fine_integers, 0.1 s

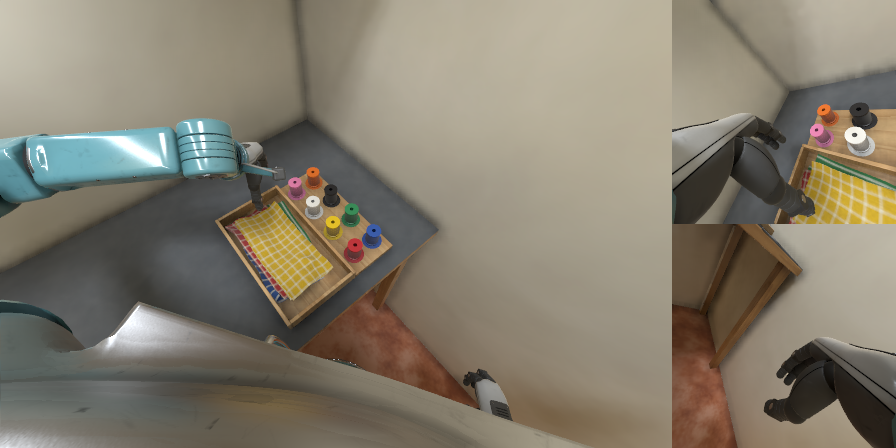R 201 -268 663, 10 0 -100, 100 0 10, 34, tips 15 22 125, 21 71 125, 4 71 126. L 444 277 923, 0 0 -100, -94 -35 0, 85, tips 15 3 125, 21 -97 125, 4 -97 125. Base. Camera 128 19 1366, 51 15 -85, 27 -96 0
20058,-26810,66254,21723,21661,1025,3442,1524,2198,12460,2127,7141,12530,409,7140,12553,44411,27712,92258,25795,-17914,29,8537,1486,338,12461,2132,-9718,12545,387,-9680,12523,0,0,0

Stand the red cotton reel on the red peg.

20058,-26815,66257,21723,21659,1020,3426,1558,2202,12460,2123,7147,12527,412,7146,12549,44181,31078,92558,25858,-17830,35,9023,1486,638,12461,2130,-9923,12548,387,-9980,12523,-6,6,0
